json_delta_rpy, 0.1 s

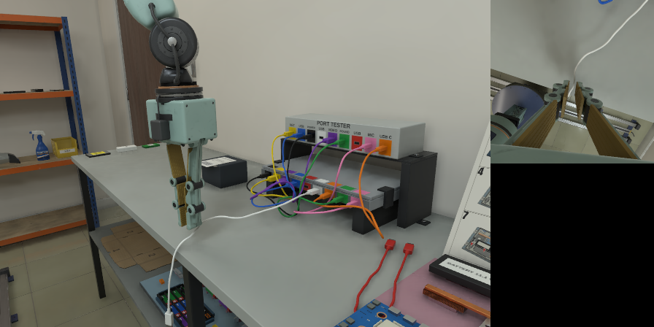R 551 -313 67, 0 0 -100, 20 -98 0, 15. Camera 268 -917 343, 56 79 -25, 81 -59 -4

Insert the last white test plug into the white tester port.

{"arm": {"position": {"x": -0.1, "y": 0.0, "z": -8.4}, "rotation": {"roll": 0.1, "pitch": 0.1, "yaw": -0.3}}}
